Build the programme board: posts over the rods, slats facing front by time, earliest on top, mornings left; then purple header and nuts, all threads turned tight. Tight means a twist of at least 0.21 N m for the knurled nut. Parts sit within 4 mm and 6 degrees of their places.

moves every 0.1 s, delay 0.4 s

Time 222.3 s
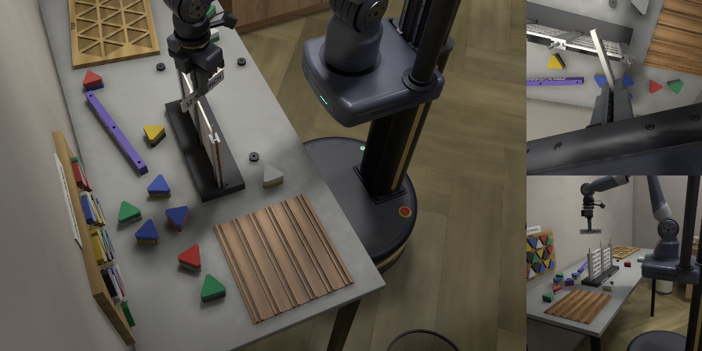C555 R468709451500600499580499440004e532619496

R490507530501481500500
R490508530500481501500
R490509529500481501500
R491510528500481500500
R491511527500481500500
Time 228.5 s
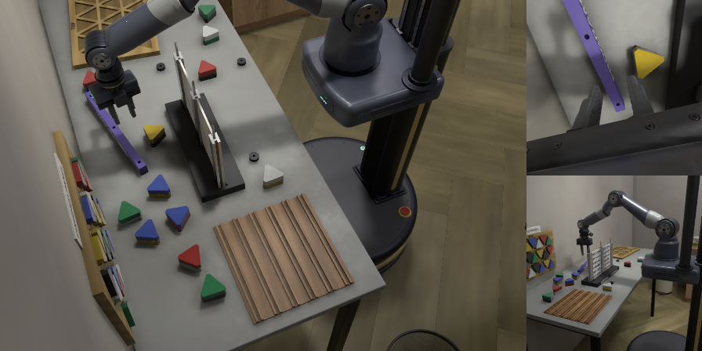C555 R409768480501600500585499553035e480666496

hold
hold
hold
hold
hold
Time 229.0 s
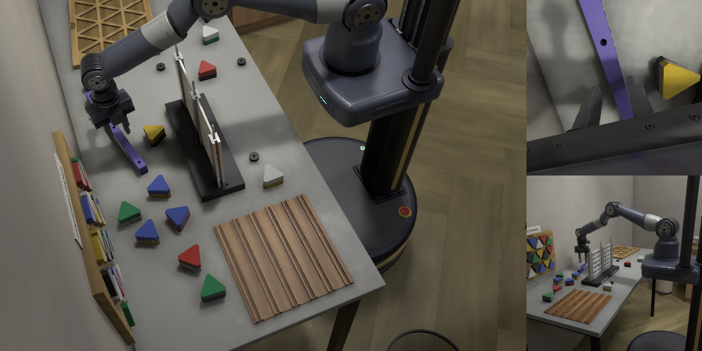C555 R404781478500600500582500558035e475680495

R501499500
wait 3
R495501509
R489504518
R484509525
R484513525
R490518518
R497519508
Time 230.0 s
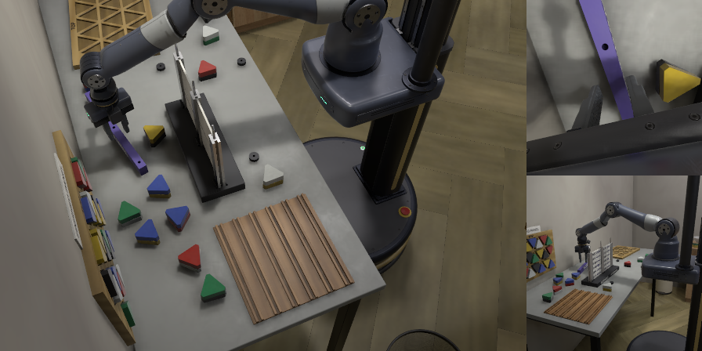C555 R402781481500600500582500558035e475680496

R500512501
hold
hold
R501499501500499500465
hold
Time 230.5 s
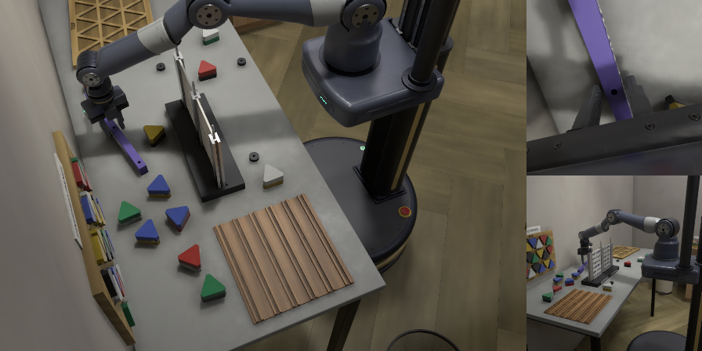C555 R397790490500600500582500558035e471692501

hold
hold
hold
hold
hold
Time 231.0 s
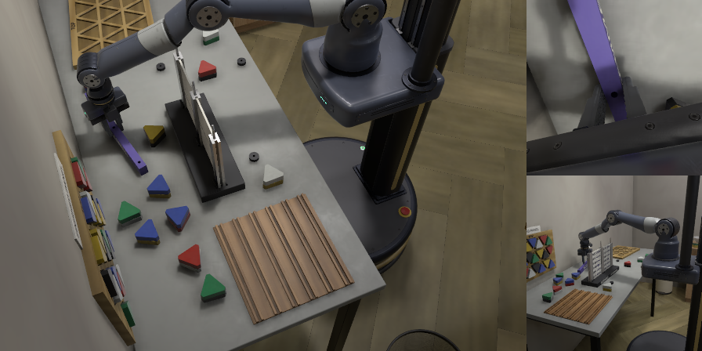C555 R396790490500600500581500558022e471693501

hold
R501487500
R502474499
R506459497500501500500
R513452495500502500500
R524452490500503500500
R534458486500504500500
R540461483500505500500
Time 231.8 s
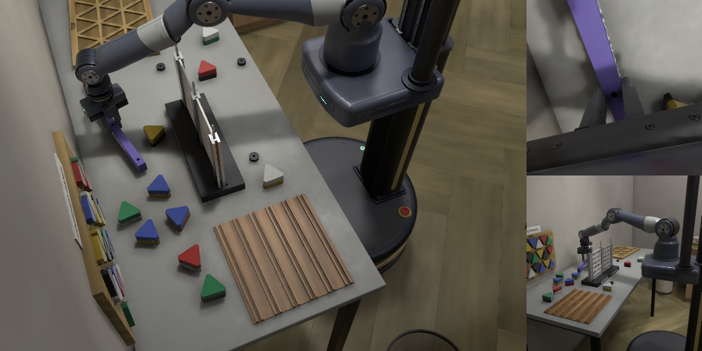C555 R397785489500600500581500559022e472689501

R541462483500505499500
R540463484500505499500
R539464484500505500500
R539463483500505500500
R540463483500505499500
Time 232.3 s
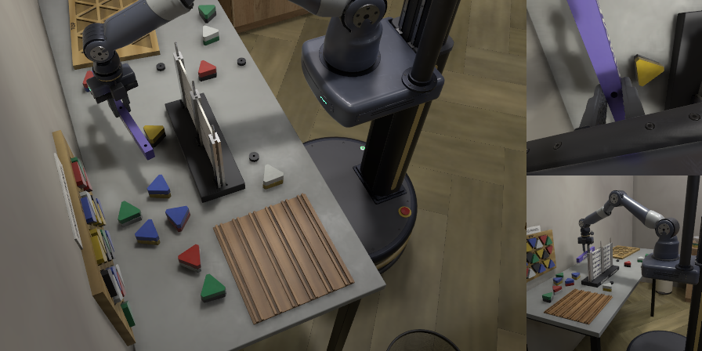C555 R410762483499600500585501553022e482660498

R540462483500504499500
R540462483500504499500
R540463483500505499500
R538464484500505500500
R531471487500504500500
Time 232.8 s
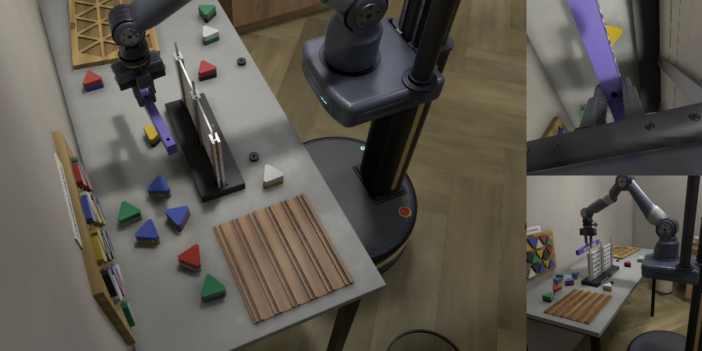C555 R432742474499600500589500545022e500638496

R522479491
R511489495499501499500
R504496499
R500499501
hold
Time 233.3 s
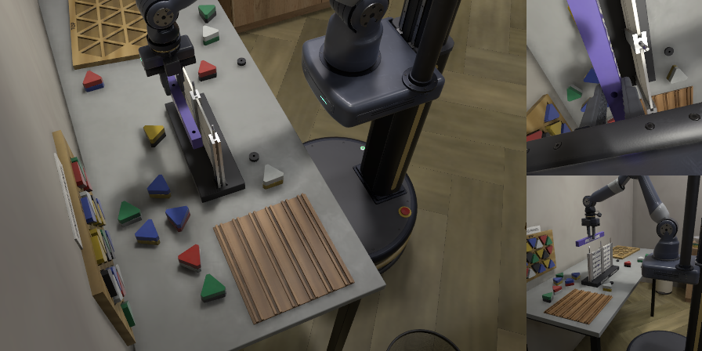C555 R452724465499600500593501537022e519625496

hold
hold
R504499510
R507499520
R510499528500500501500
R512501531
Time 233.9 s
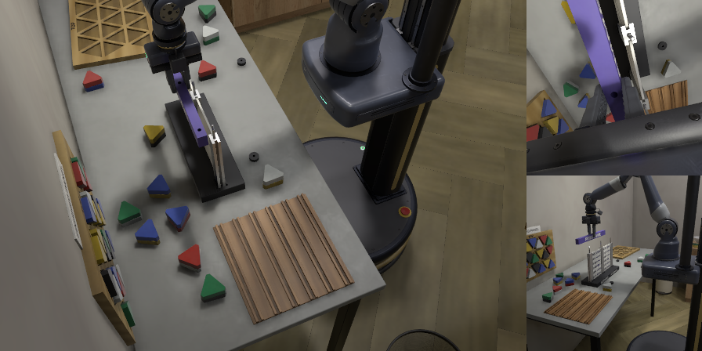C555 R454721463500600500593500536022e521624497

R509507524
R505512513
R502509505
hold
hold
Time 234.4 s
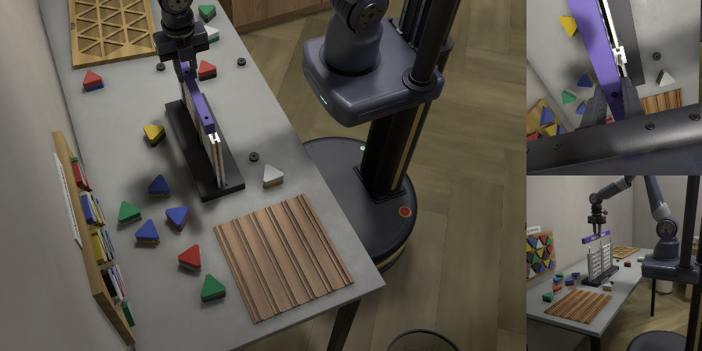C555 R458722474499600500593501537022e526620502

R500503501
R500507501
R501506501
hold
hold
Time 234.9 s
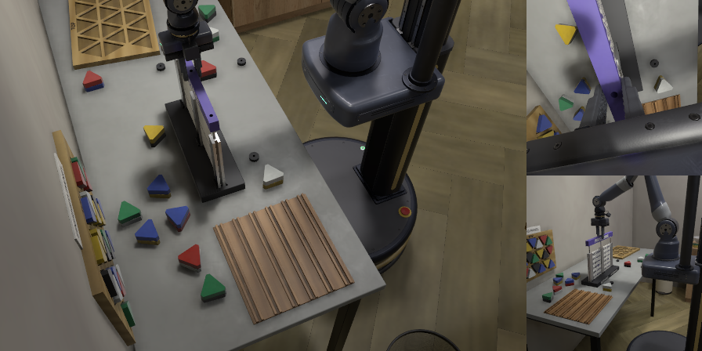C555 R459726477499600500593501537022e525620503

hold
R500502500
R500506500
R500507501
R501506501
hold
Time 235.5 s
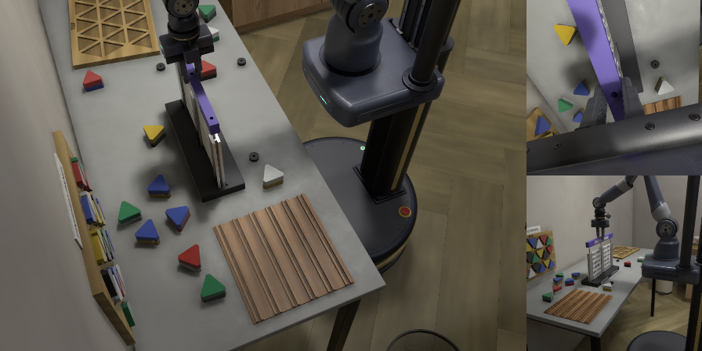C555 R459728477500600500593501537022e524621502

hold
hold
hold
R500500501
R500503501
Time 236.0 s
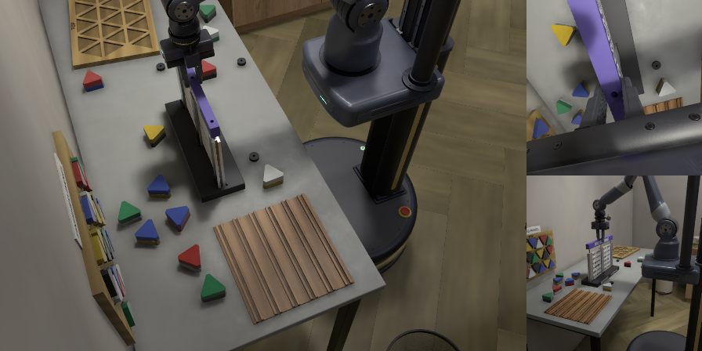C555 R459731477500600500593500537022e523622502

R501505501
R501505501
R500504501
R500504500
R501505500
R501505501
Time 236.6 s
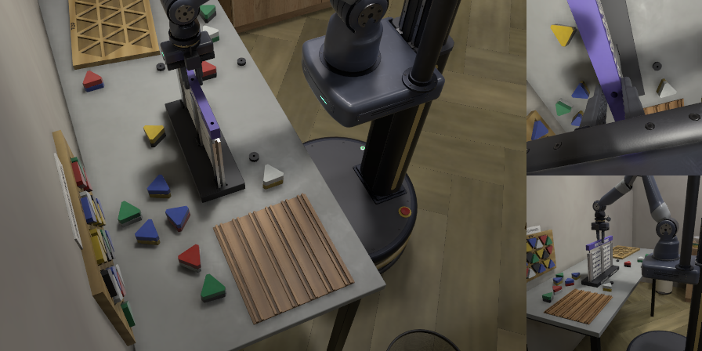C555 R459733477500600500593500537022e522622501

R501505501
R501505501
R500505501
R500504501
R501504500
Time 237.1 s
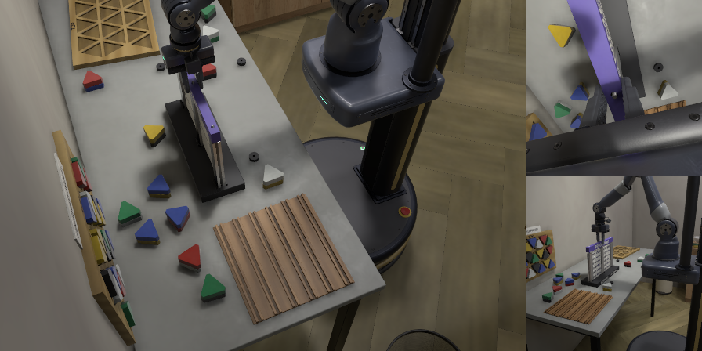C555 R459736477500600500593501537022e520623501

R501504500
R501499500500500500500
hold
hold
hold
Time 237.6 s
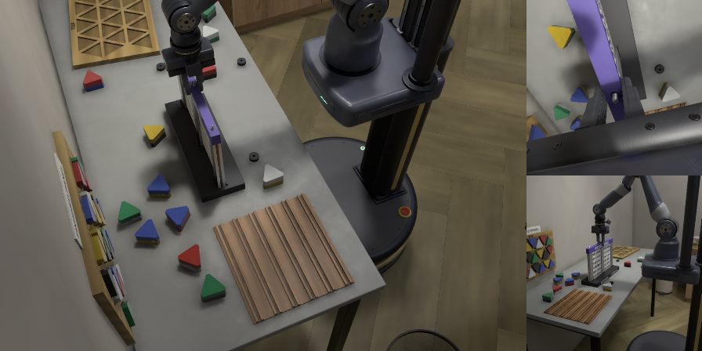C555 R459738477499600500593501536022e519624500

hold
hold
R501499501500500500514
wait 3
R500500500
hold
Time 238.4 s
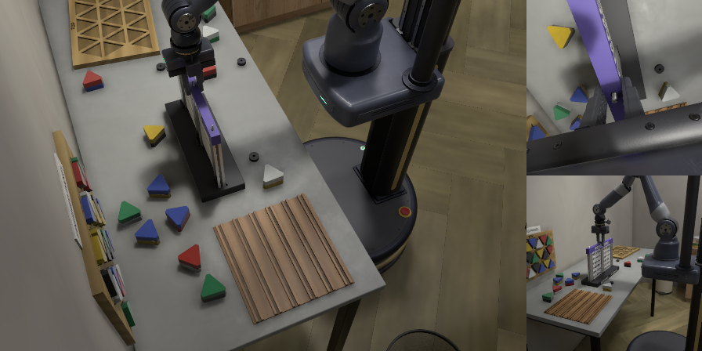C555 R459738477499600500593501537022e519624500

R500495501
R501485501
R501475501
R502465500
R508464499
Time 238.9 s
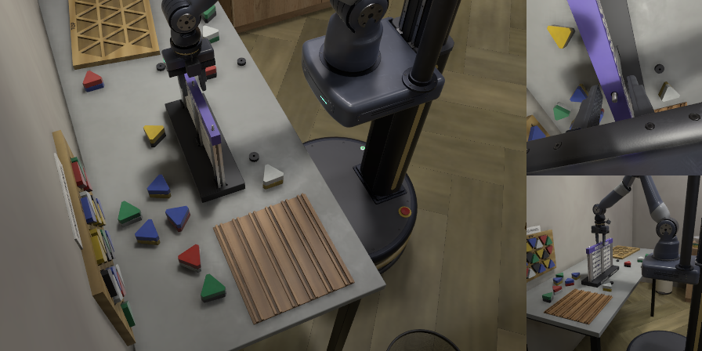C555 R459738477499600500593500536036e519624500

R520476497500499500500
R532494496
R540510496500499499500
R540523496
R537533496
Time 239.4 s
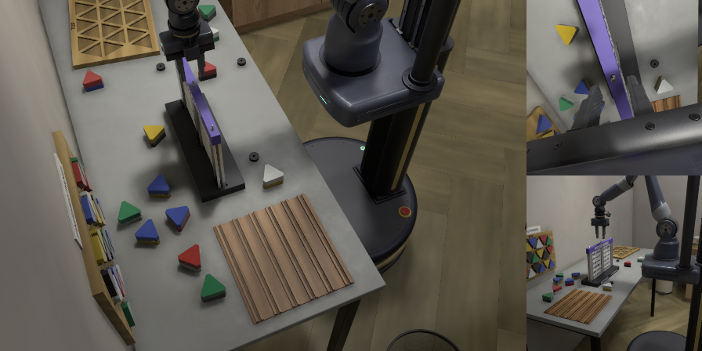C555 R461724477499600500593501536036e527620503

R532540495499500500503
R525544493
R519545491
R516547489
R514546488
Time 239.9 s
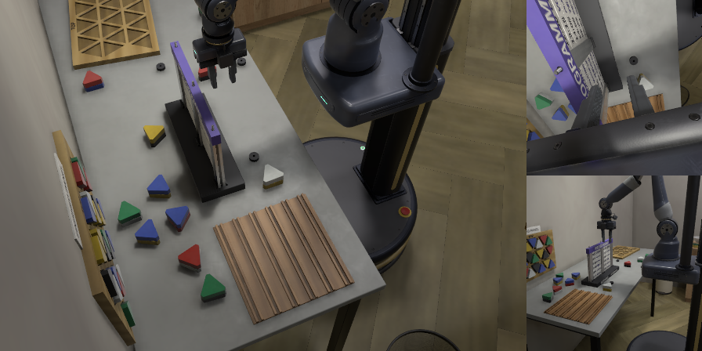C555 R480731474500600500593500538036e536617503

R514547488
R514547488500500500500
R513546488
R511541490
R507531494
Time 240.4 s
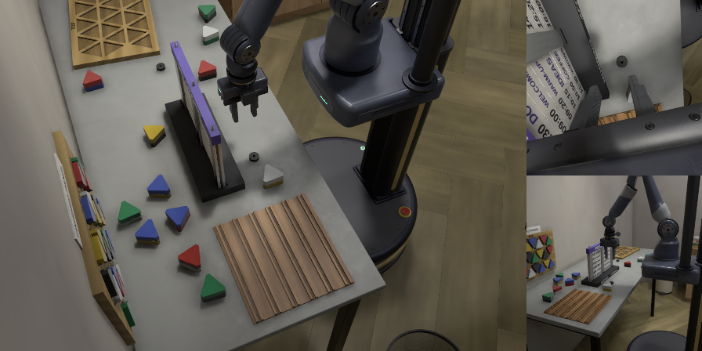C555 R490756468500600500593500538039e524624491

R503520498
R501508500
hold
hold
hold
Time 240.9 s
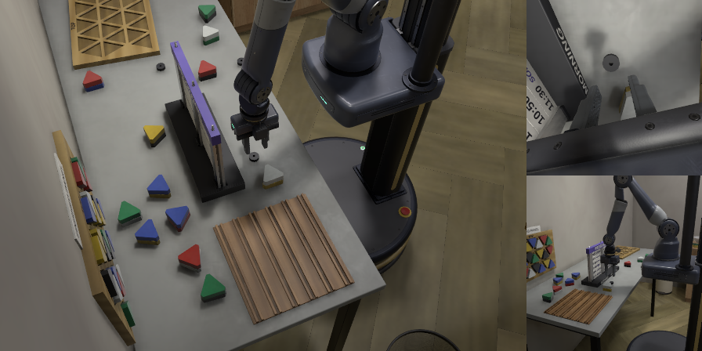C555 R496779462500600500592500538039e512639475

R497504506500501500500
R495511511
R495518511
R497522509501500500500
R499521505
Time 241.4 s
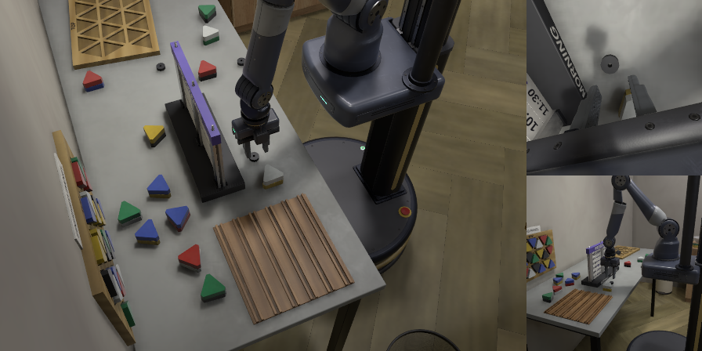C555 R496782462500600500593500538039e510640473

R500517502
R500509501
hold
hold
R501499500500500500461
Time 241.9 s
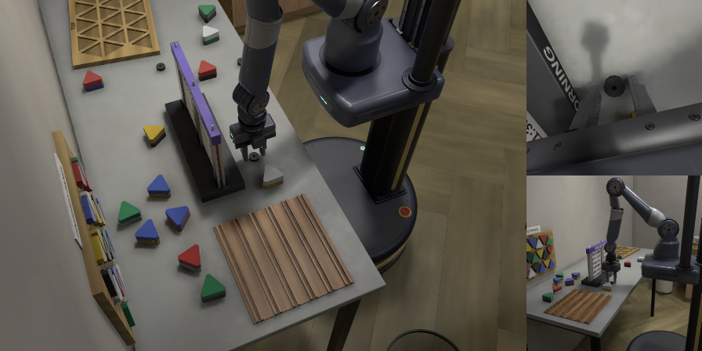C555 R495792466500600501593500537039e503649472

hold
hold
hold
hold
hold
R500488501
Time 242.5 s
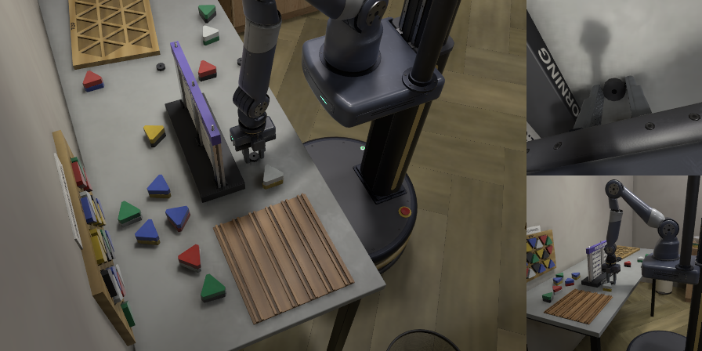C555 R495793466500600501593500537027e502651471

R500475500499499500500
R500462498499496500500
R500453494500492500500
R500447489500486500500
R500447486500483500500
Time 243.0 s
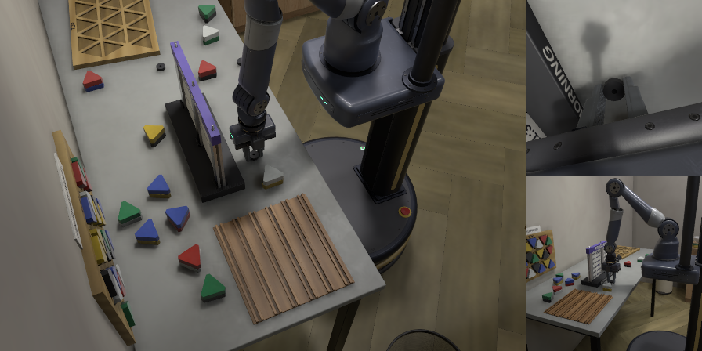C555 R494790466500600501593500537026e503649471

R499448485500482499500
R499447485500481499500
R497447485500481500500
R495447484500481500500
R489451483500482499500
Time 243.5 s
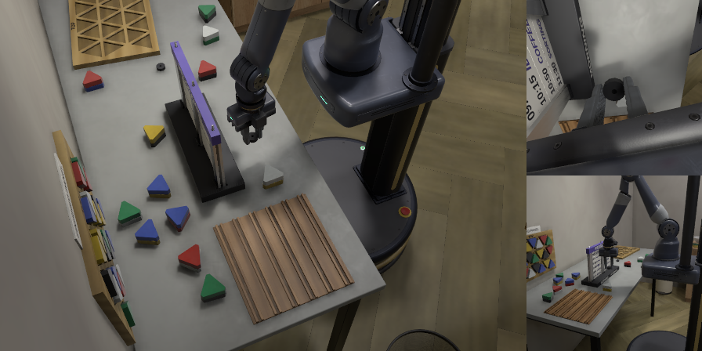C555 R494764461500600500582500557026e519630482

R483453481499483499500
R478458477499484500500
R474464473500485500500
R476476476500489500500
R482487482500493500500
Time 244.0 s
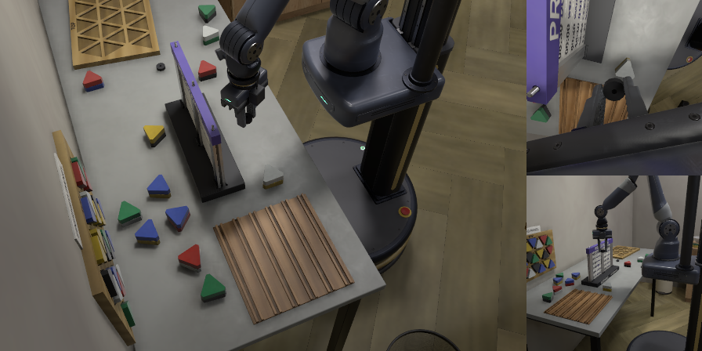C555 R491736452500600501558499582026e535619493

R490494490
hold
hold
hold
hold
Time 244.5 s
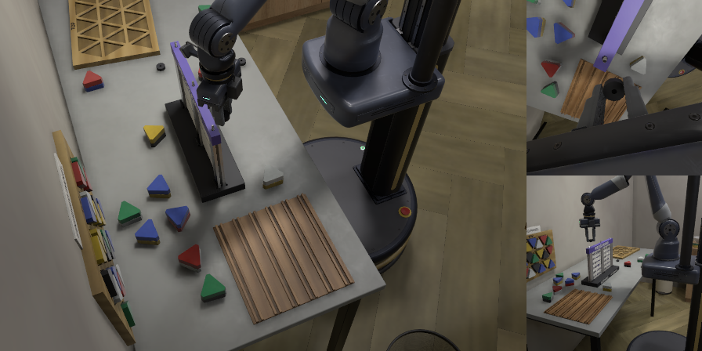C555 R479721440500600501539499592026e533621490

hold
hold
R500500502
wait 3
R494502503
R487505505
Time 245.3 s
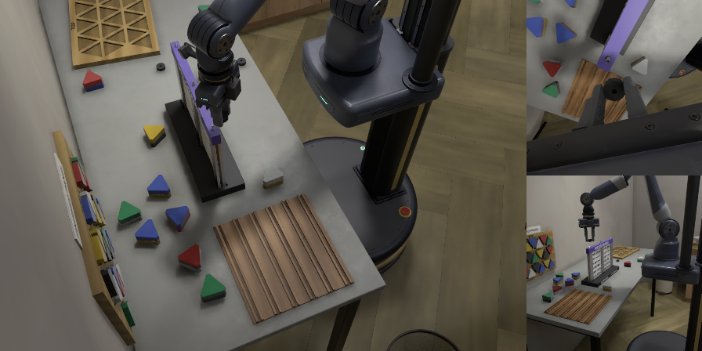C555 R479721440500600501540499592026e532621490

R485508506499499500500
R488510505
R493512504
R498512502
R500507501
hold
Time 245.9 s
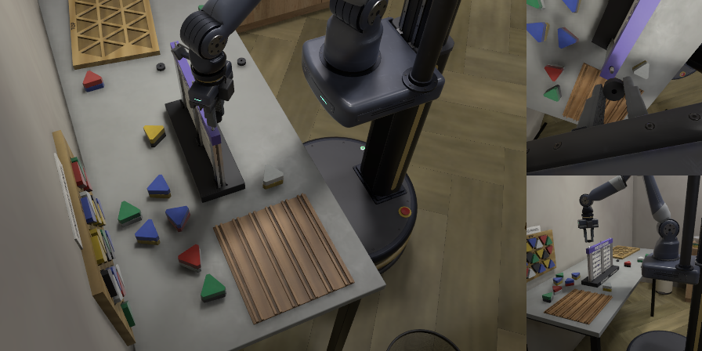C555 R475724441500600500539500592026e529622489

hold
R501503502
R501505502
R501504501
hold
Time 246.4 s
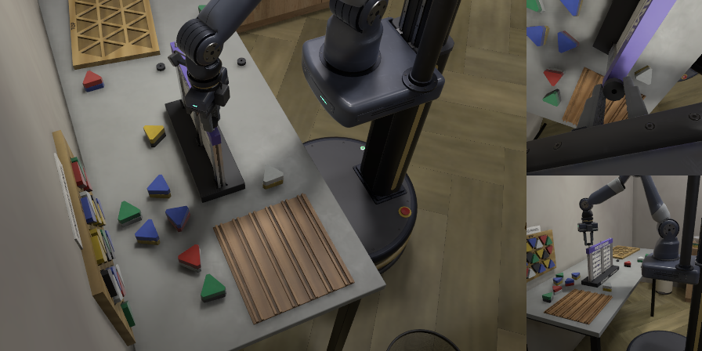C555 R473728442500600500539500592026e527624488

hold
hold
R500503501
R500506501500502500500
R500505501500511500500
R500502501500523500500
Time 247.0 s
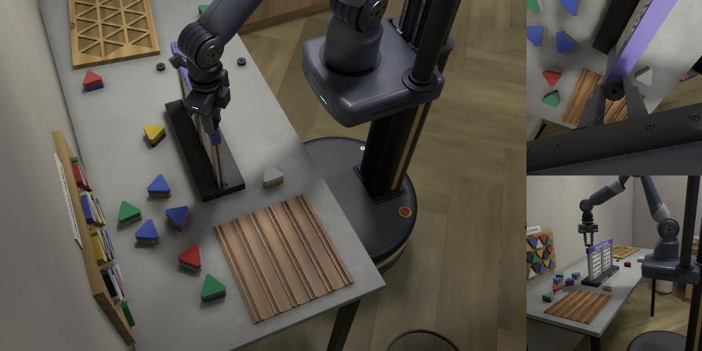C555 R473730442500600500539500592026e526624487

R500502501500538500500
R500502501500550500500
R500502501500554500500
R500502501501556500500
R500502501501556500500
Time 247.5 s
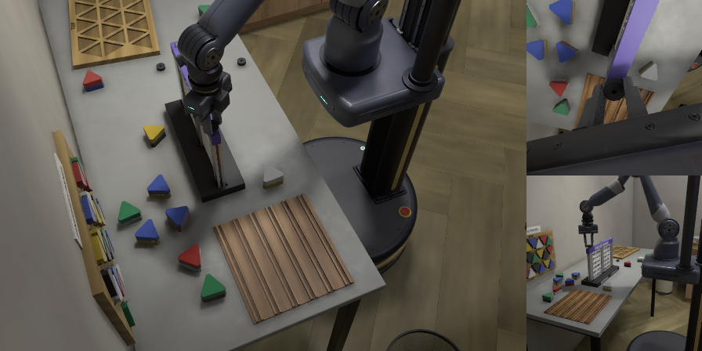C555 R473731442500600500560500580026e526625487

R500502501501555500500
R500502501500556500500
R500502501500556500500
R500502501501554499500
R500502501500555499500
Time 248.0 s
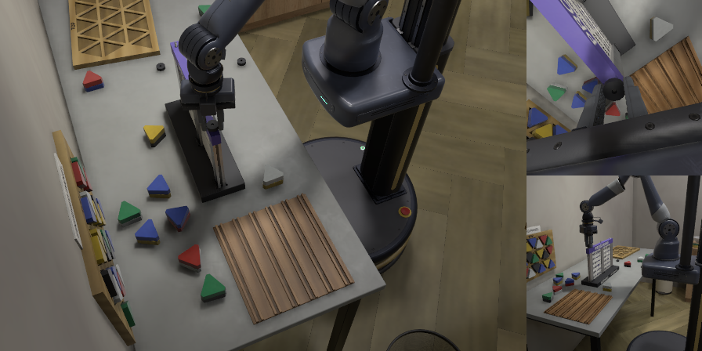C555 R473731442500600500600500493026e526624487

R500502501500556500500
R500502501500555500500
R500502501500556500500
R500502501500555499500
R500502501500555499500
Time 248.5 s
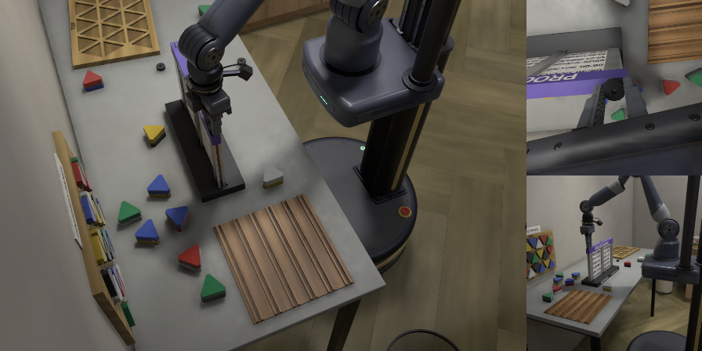C555 R473731442500600500546500411026e526624487

R500502501501555500500
R500502501501556500500
R500502501501556500500
R500501501501555499500
R500501501501555499500
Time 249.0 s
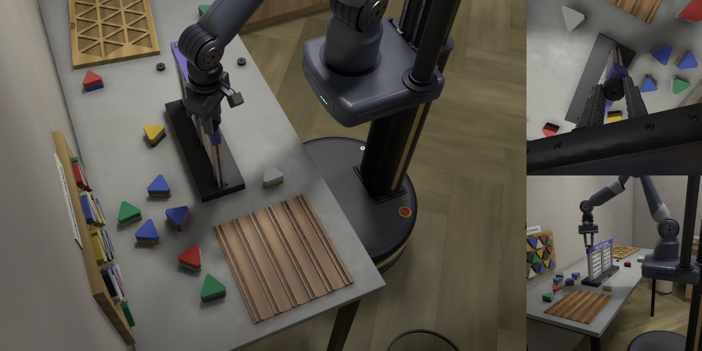C555 R473731442500600500448500415026e526625487

R500501501501556499500
R500501501501554500500
R500501501500543500500
R500501501500531499500
R500501501500517499500
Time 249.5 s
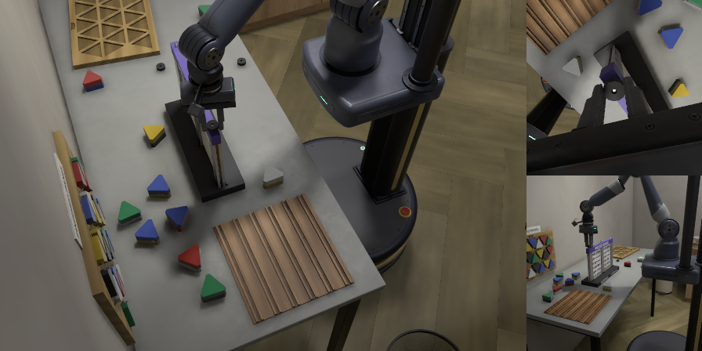C555 R473731442500600500400500501026e526624487

hold
hold
R500499501500500500500
hold
hold
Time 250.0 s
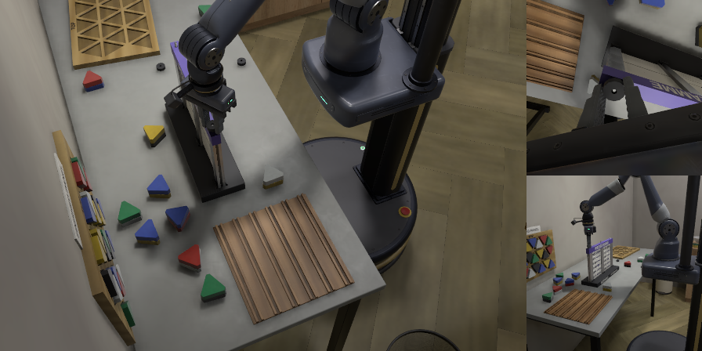C555 R473732442500600500417500556026e526624487

hold
R500500501500493500510
R500501501500483499500
R500501501500466499500
R500500501499452500500
R501500501499446500500
R501500501499444500500
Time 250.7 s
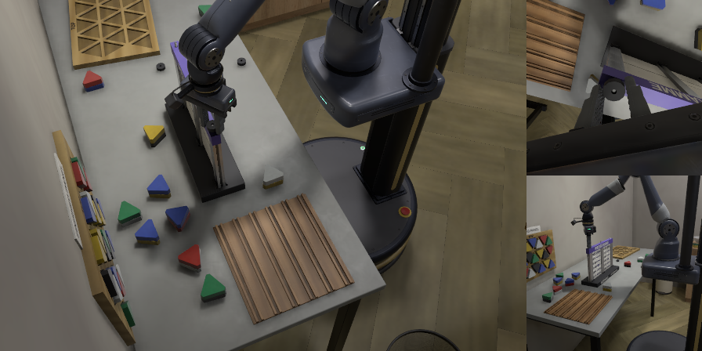C555 R473732442500600500413500550035e526624487

R501499501500444500500
R500499501500444500500
R500499501499446500500
R500500501499444500500
R501500502499444500500
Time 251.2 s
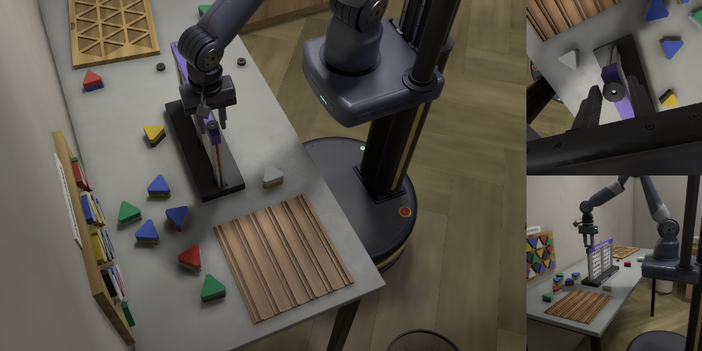C555 R473732442500600500408500461036e525625486

R501500501499444500500
R500499501499444500500
R500499501500445500500
R500499501500445501500
R501499501499444501500
